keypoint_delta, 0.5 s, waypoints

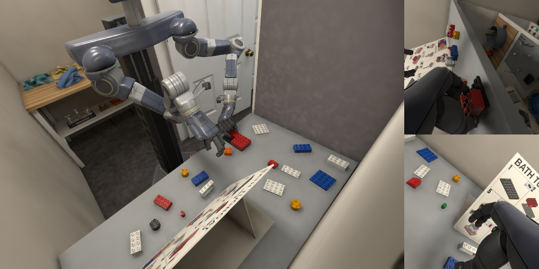R -31 487 466, 1 100 0, 67 -1 -75, 72, tips 15 3 125, 24 90 125, 6 90 125, -10 40 66, -21 40 60. L 65 634 676, 38 78 -49, 73 8 68, 13, tips 8 -27 123, 15 -66 124, 7 -45 62, -10 -43 56, -22 -42 51. Base. Camera 651, -9 67 73, 99 13 0

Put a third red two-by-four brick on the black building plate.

R502501497496500504502501498i500500500m500500500r500500500l500500500 L503505496490505501509509519t510464486i506532487m500501501r500501500l501500500 B500500500
